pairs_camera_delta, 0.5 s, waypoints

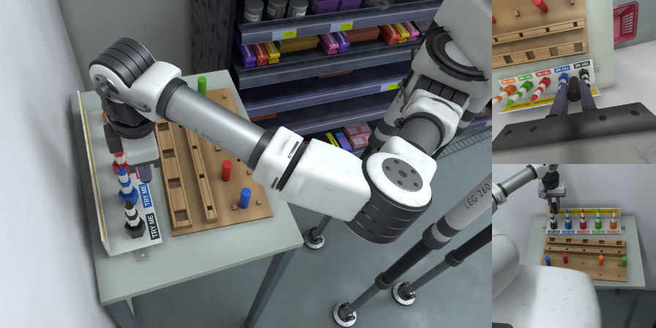R -177 7 692, -10 56 82, 33 80 -50, 21. Base. Camera 776, 11 -56 -82

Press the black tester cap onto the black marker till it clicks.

position x=-28 y=+30 z=-23 rotation rx=-0.3 ry=-0.3 rz=+0.1 grip=-10 | base forward=+0 left=+0 turn_left=+0.0
